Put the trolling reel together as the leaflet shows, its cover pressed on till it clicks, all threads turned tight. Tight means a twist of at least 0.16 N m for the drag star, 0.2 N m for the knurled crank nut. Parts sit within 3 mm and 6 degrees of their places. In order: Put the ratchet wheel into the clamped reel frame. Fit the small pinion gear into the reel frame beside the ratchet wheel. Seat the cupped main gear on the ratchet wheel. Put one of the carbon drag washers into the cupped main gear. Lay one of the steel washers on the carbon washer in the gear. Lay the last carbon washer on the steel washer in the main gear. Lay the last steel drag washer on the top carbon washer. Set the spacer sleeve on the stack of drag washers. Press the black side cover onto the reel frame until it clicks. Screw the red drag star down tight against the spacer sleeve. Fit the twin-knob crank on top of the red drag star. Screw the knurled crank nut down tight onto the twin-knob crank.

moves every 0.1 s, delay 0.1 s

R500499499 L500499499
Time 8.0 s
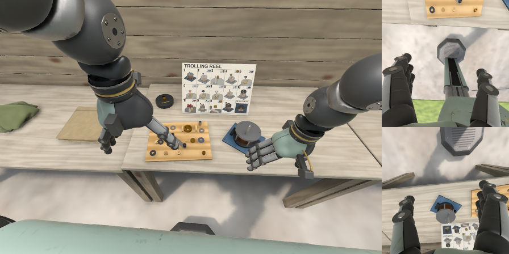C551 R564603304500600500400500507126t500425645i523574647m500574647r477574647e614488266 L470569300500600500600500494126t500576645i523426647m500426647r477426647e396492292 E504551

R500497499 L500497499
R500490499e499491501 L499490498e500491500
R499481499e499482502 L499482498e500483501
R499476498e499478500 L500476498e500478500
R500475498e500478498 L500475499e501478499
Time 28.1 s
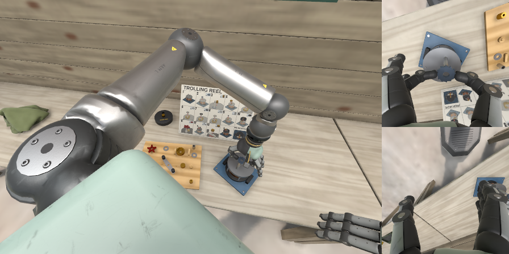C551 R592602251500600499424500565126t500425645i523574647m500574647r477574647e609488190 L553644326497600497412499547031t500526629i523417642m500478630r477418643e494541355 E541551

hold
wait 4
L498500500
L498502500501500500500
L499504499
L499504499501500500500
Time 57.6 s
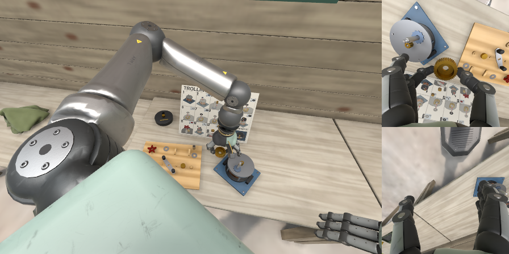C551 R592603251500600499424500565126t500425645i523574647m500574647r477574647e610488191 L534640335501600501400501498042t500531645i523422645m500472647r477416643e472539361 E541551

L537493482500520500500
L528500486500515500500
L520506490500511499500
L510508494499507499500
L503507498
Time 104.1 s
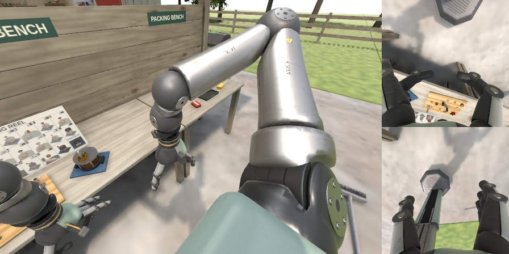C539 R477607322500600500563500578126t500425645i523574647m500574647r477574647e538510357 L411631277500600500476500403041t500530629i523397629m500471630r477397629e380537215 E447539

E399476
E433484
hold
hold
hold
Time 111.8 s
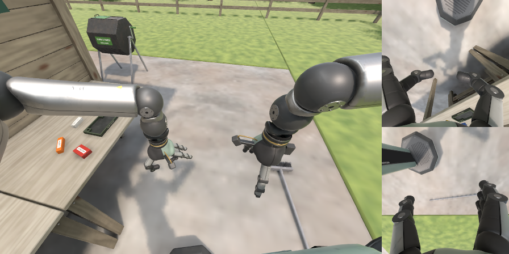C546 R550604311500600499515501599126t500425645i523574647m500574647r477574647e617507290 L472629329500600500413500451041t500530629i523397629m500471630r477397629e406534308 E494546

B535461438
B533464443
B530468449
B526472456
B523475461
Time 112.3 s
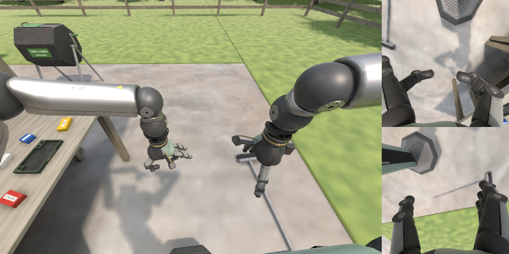C546 R550605311500600499515501599126t500425645i523574647m500574647r477574647e616507289 L472629329500600500413500451041t500530629i523397629m500471630r477397629e406534308 E494546

B520479466
B515484473
B512488479
B508492487
B504496493
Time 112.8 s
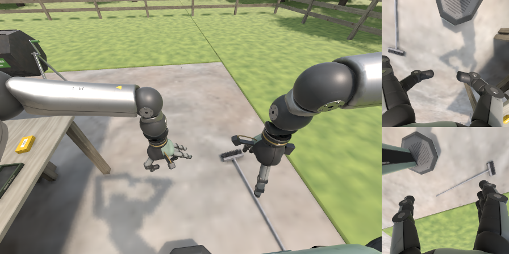C546 R550605311500600499515501599126t500425645i523574647m500574647r477574647e616507290 L472629329500600500413500451041t500530629i523397629m500471630r477397629e405534308 E494546

hold
B502500500
B505500501
B507500500
B509500500
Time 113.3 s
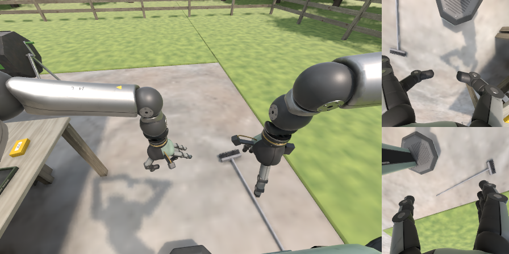C546 R550604312500600500515500599126t500425645i523574647m500574647r477574647e617507292 L472628330500600500413500451041t500530629i523397629m500471630r477397629e407534310 E494546

B511500500
B514500500
B516500500
B518500500
B520501500
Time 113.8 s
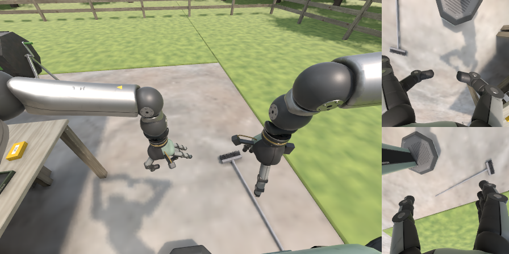C546 R550604312500600499515501599126t500425645i523574647m500574647r477574647e617507291 L472629330500600500413500451041t500530629i523397629m500471630r477397629e406534309 E494546

B522501500
B524500500
B526500500
B528500499
B529500499
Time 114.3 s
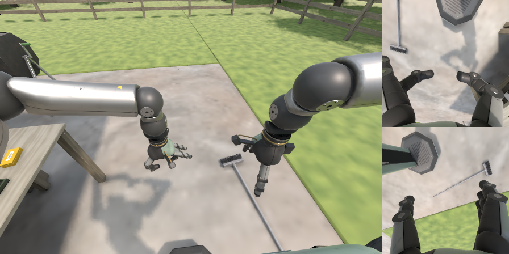C546 R550604312500600499515501599126t500425645i523574647m500574647r477574647e617507291 L472629330500600500413500451041t500530629i523397629m500471630r477397629e406534309 E494546

B531500500
B534500500
B537500500
B538501500
B539501500
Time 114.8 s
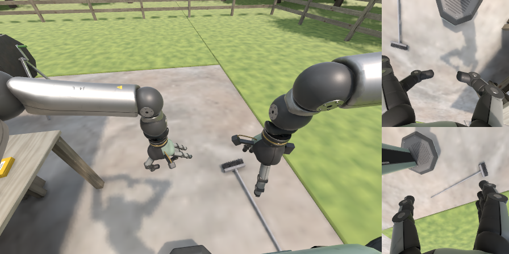C546 R550604312500600499515501599126t500425645i523574647m500574647r477574647e617507291 L472629330500600500413500451041t500530629i523397629m500471630r477397629e406534310 E494546

B540500499
B543500499
B544500500
B546501500
B547500500
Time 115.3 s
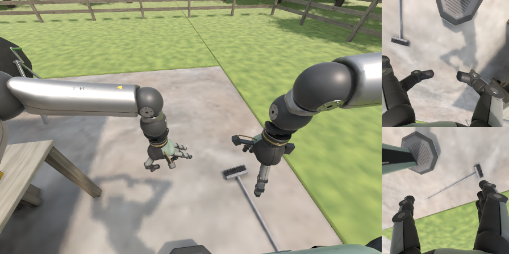C546 R550604312500600499515501599126t500425645i523574647m500574647r477574647e617507291 L472629330500600500413500451041t500530629i523397629m500471630r477397629e406534310 E494546

B548500499
B549500499
B551501499
B551501500
B554501500
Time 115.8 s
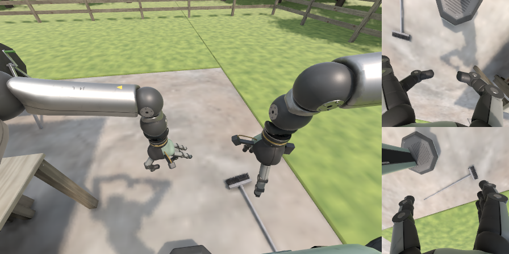C546 R550605312500600499515501599126t500425645i523574647m500574647r477574647e617507290 L472629329500600500413500451041t500530629i523397629m500471630r477397629e406534309 E494546

B554500500
B555500500
B556500500
B558501499
B557501499
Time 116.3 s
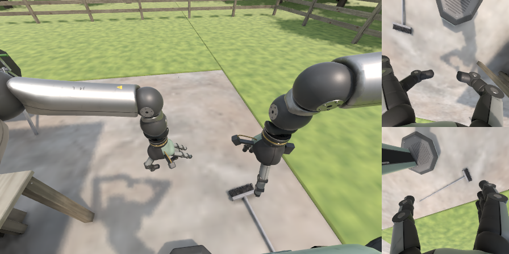C546 R550604312500600499515501599126t500425645i523574647m500574647r477574647e617507291 L472629330500600500413500451041t500530629i523397629m500471630r477397629e406534309 E494546

B557500499
B558500500
B559501500
B558501499
B559500499
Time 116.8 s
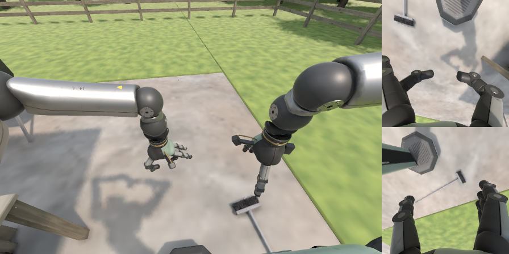C546 R550604312500600499515501599126t500425645i523574647m500574647r477574647e617507291 L472629329500600500413500451041t500530629i523397629m500471630r477397629e406534309 E494546

B560500500
B560501500
B560501499
B559500499
B560500500
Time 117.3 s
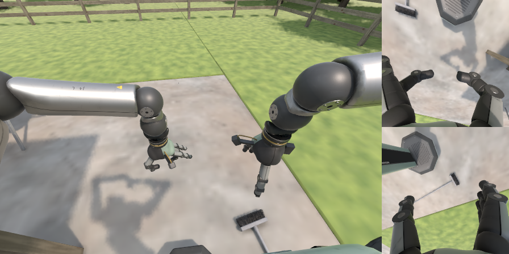C546 R550604312500600499515501599126t500425645i523574647m500574647r477574647e617507290 L472629329500600500413500451041t500530629i523397629m500471630r477397629e406534309 E494546

B560500500
B561501499
B559501499
B557501500
B558500500
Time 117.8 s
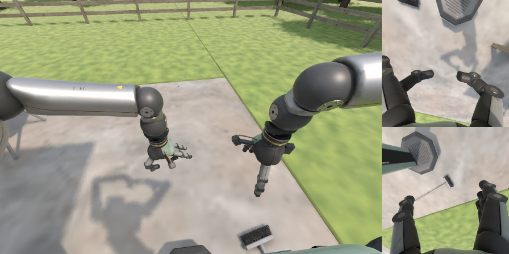C546 R550605311500600499515501599126t500425645i523574647m500574647r477574647e617507290 L472629329500600500413500451041t500530629i523397629m500471630r477397629e406534309 E494546

B557500499
B558500499
B555501500
B555501500
B555500500
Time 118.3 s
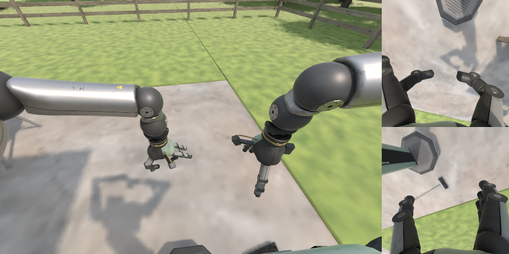C546 R550605311500600499515501599126t500425645i523574647m500574647r477574647e617507290 L472629329500600500413500451041t500530629i523397629m500471630r477397629e406534309 E494546

B553500499
B552500499
B551501499
B549501500
B549500500
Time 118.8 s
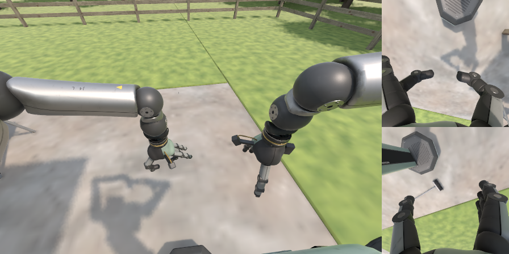C546 R550605311500600499515501599126t500425645i523574647m500574647r477574647e617507290 L472629329500600500413500451041t500530629i523397629m500471630r477397629e406534309 E494546

B547500500
B546500500
B544501500
B542500499
B541500499
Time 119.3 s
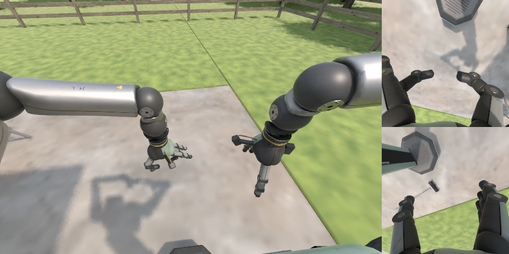C546 R550605311500600499515501599126t500425645i523574647m500574647r477574647e617507290 L472629329500600500413500451041t500530629i523397629m500471630r477397629e406534309 E494546

B539500500
B538501500
B536501500
B534500500
B532500500
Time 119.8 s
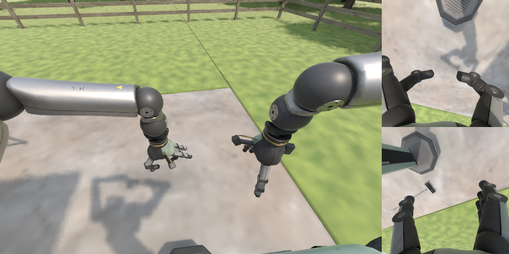C546 R550604311500600499515501599126t500425645i523574647m500574647r477574647e617507290 L472629329500600500413500451041t500530629i523397629m500471630r477397629e406534309 E494546

B531500499
B528500499
B526500500
B524501500
B522501500
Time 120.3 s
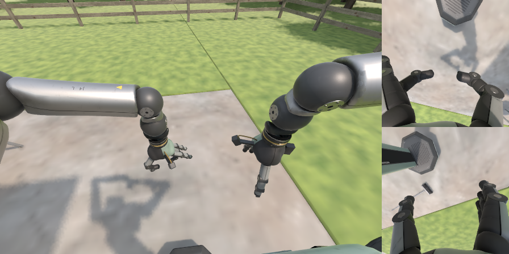C546 R550604311500600499515501599126t500425645i523574647m500574647r477574647e617507290 L472629329500600500413500451041t500530629i523397629m500471630r477397629e406534309 E494546

B520500500
B518500500
B516500500
B514500500
B511500500
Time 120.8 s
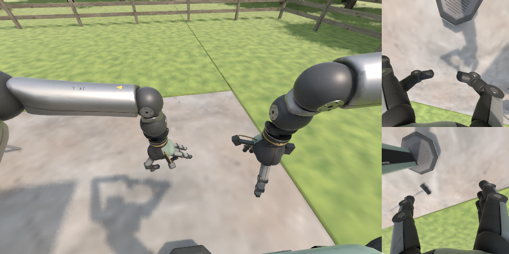C546 R550604311500600499515501599126t500425645i523574647m500574647r477574647e617507290 L472629329500600500413500451041t500530629i523397629m500471630r477397629e406534309 E494546

B509500500
B507500500
B505500500
hold
B501500500
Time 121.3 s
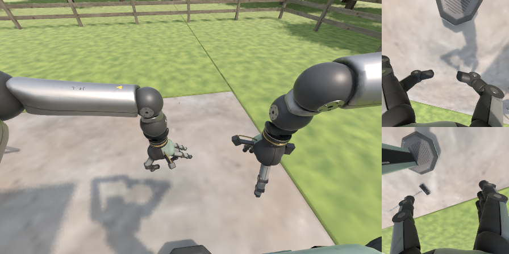C546 R550604311500600499515501599126t500425645i523574647m500574647r477574647e617507290 L472629329500600500413500451041t500530629i523397629m500471630r477397629e406534309 E494546

B502500500
B504500499
L499500500 B507500499
B510500499
B512501500
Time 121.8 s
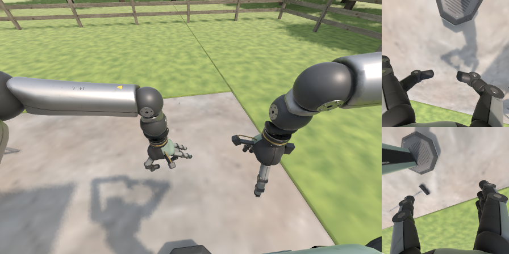C546 R550604312500600499515501599126t500425645i523574647m500574647r477574647e617507291 L472629330500600500413500451041t500530629i523397629m500471630r477397629e406534310 E494546

B513501499
B516501499
B518500499
B520501499
B522501499
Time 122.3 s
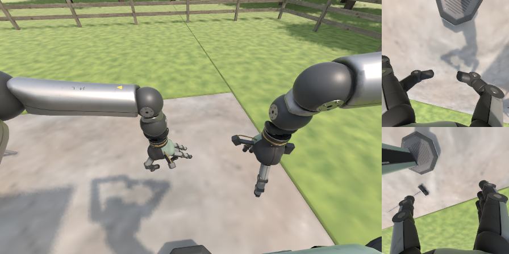C546 R550604312500600499515501599126t500425645i523574647m500574647r477574647e617507291 L472629330500600500413500451041t500530629i523397629m500471630r477397629e406534310 E494546

B525501498
B527500498
B528501498
B531501499
B532501498
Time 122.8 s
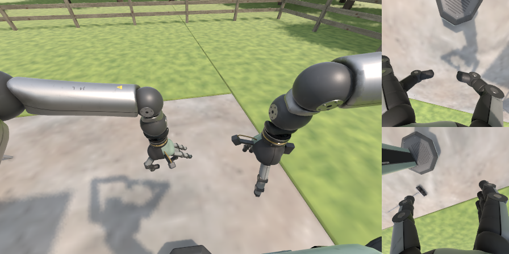C546 R550604312500600499515501599126t500425645i523574647m500574647r477574647e617507291 L472629330500600500413500451041t500530629i523397629m500471630r477397629e406534309 E494546

B535501498
B537502498
B538502498
B539501497
B541501497
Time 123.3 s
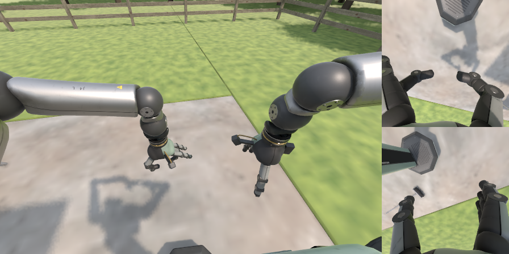C546 R550604312500600499515501599126t500425645i523574647m500574647r477574647e617507291 L472629330500600500413500451041t500530629i523397629m500471630r477397629e406534309 E494546

B544502498
B546502498
B547501497
B547501497
B550502497
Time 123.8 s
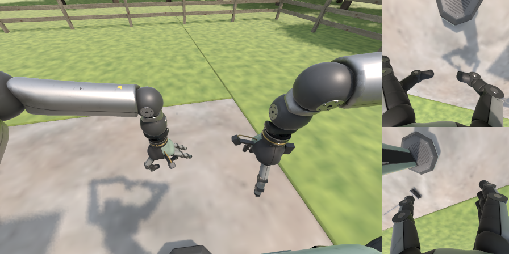C546 R550604312500600499515501599126t500425645i523574647m500574647r477574647e617507291 L472629330500600500413500451041t500530629i523397629m500471630r477397629e407534309 E494546

B550502497
B552502496
B552502497
B554502497
B555502497
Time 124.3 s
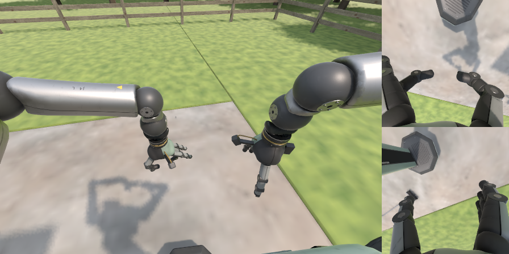C546 R550604312500600499515501599126t500425645i523574647m500574647r477574647e617507291 L472629330500600500413500451041t500530629i523397629m500471630r477397629e406534309 E494546

B555502496
B557502496
B557502497
B558502497
B558502496
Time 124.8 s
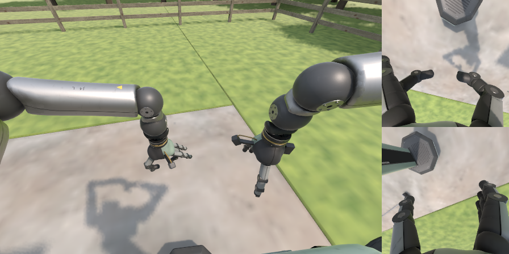C546 R550604312500600499515501599126t500425645i523574647m500574647r477574647e617507291 L472629330500600500413500451041t500530629i523397629m500471630r477397629e406534309 E494546

B559502496
B559502497
B559502497
B560502496
B560502496
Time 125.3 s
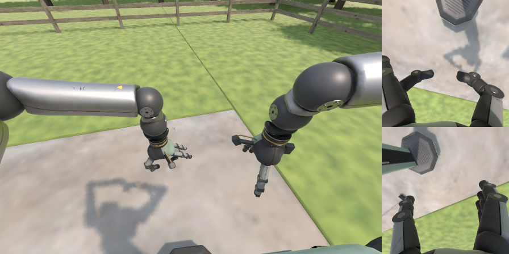C546 R550604312500600499515501599126t500425645i523574647m500574647r477574647e617507291 L472629329500600500413500451041t500530629i523397629m500471630r477397629e406534309 E494546

B560502496
B559502497
B560502497
B560502496
B560502496
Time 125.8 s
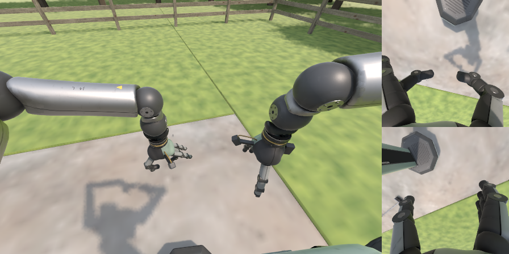C546 R550604312500600499515501599126t500425645i523574647m500574647r477574647e617507291 L472629329500600500413500451041t500530629i523397629m500471630r477397629e406534309 E494546

B559502496
B559502497
B559502497
B558502497
B557502496
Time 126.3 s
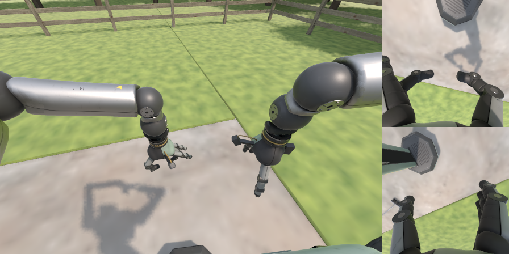C546 R550604312500600499515501599126t500425645i523574647m500574647r477574647e617507291 L472629329500600500413500451041t500530629i523397629m500471630r477397629e406534309 E494546

B556502496
B554501497
B553501497
B552502497
B552502496
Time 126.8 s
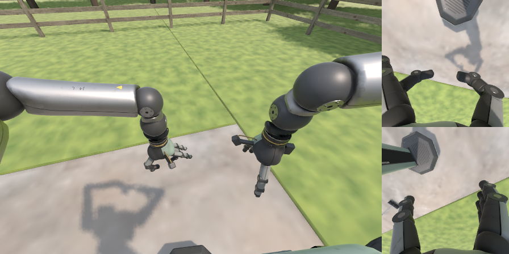C546 R550605311500600499515501599126t500425645i523574647m500574647r477574647e617507290 L472629329500600500413500451041t500530629i523397629m500471630r477397629e407534308 E494546

B550502497
B550502497
B547502497
B546501497
B545501498
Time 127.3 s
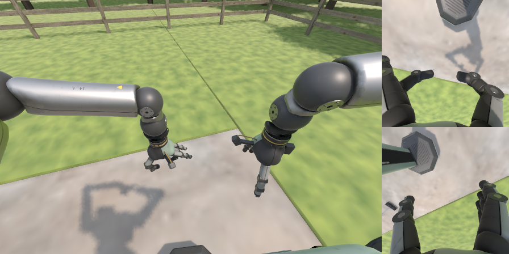C546 R550605311500600499515501599126t500425645i523574647m500574647r477574647e617507290 L472629329500600500413500451041t500530629i523397629m500471630r477397629e407534309 E494546

B543502498
B541502497
B539501497
B539501498
B536501498
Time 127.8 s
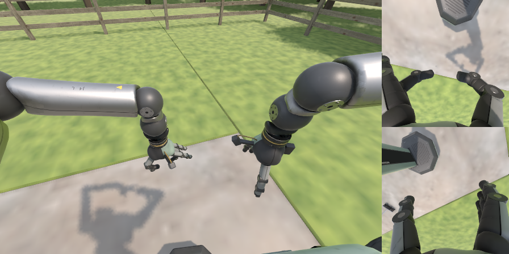C546 R550604311500600499515501599126t500425645i523574647m500574647r477574647e617507290 L472629329500600500413500451041t500530629i523397629m500471630r477397629e407534309 E494546

B535501498
B532501498
B530501498
B528501498
B527501498
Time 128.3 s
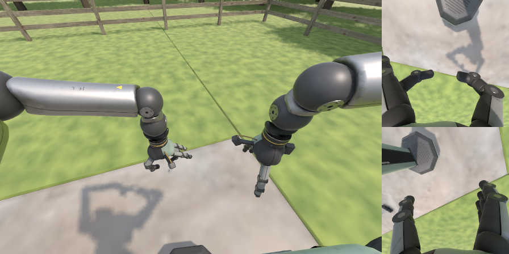C546 R550605311500600499515501599126t500425645i523574647m500574647r477574647e617507290 L472629329500600500413500451041t500530629i523397629m500471630r477397629e406534308 E494546

B524501499
B522501499
B520501499
B518501499
B515501499
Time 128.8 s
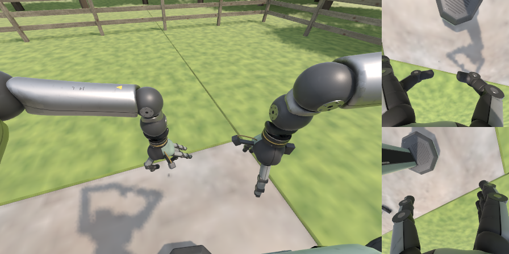C546 R550604311500600499515501599126t500425645i523574647m500574647r477574647e617507290 L472629329500600500413500451041t500530629i523397629m500471630r477397629e406534309 E494546

B513500499
B511500499
B509500499
B507500500
B504500500
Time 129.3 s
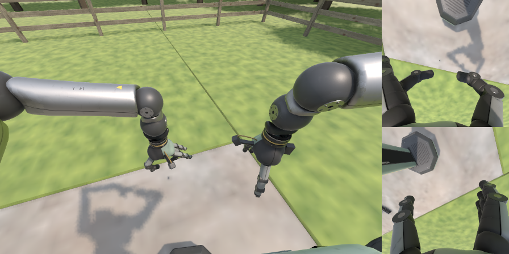C546 R550604311500600499515501599126t500425645i523574647m500574647r477574647e617507290 L472629329500600500413500451041t500530629i523397629m500471630r477397629e406534309 E494546

hold
hold
hold
hold
hold
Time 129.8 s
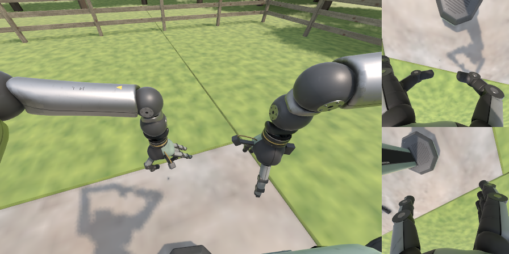C546 R550604311500600499515501599126t500425645i523574647m500574647r477574647e617507291 L472629329500600500413500451041t500530629i523397629m500471630r477397629e406534309 E494546

hold
B502500500
B508501500
B514501500
B521502500
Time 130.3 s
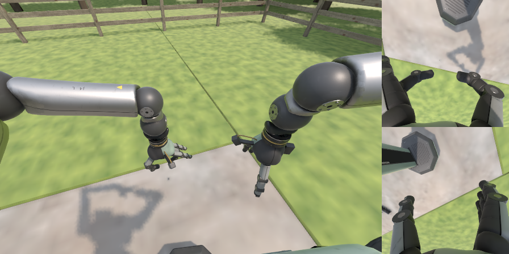C546 R550604312500600499515501599126t500425645i523574647m500574647r477574647e617507292 L472629330500600500413500451041t500530629i523397629m500471630r477397629e406534310 E494546

B526502500
B532503500
B537503500
B542504499
B545504499
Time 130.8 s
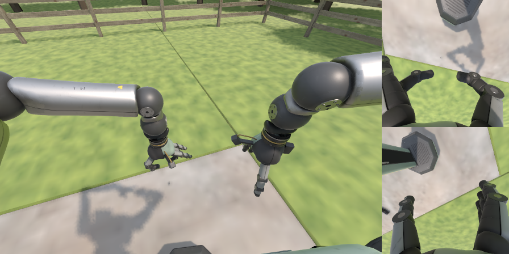C546 R550605312500600499515501599126t500425645i523574647m500574647r477574647e617507291 L472629330500600500413500451041t500530629i523397629m500471630r477397629e406535310 E494546

B549505500
B551505500
B554505500
B555505500
B555505500
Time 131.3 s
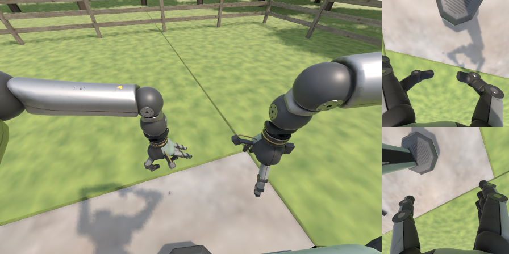C546 R550604312500600499515501599126t500425645i523574647m500574647r477574647e617507291 L472629330500600500413500451041t500530629i523397629m500471630r477397629e406534309 E494546

B555505499
B554504500
B552504500
B550505500
B547505499
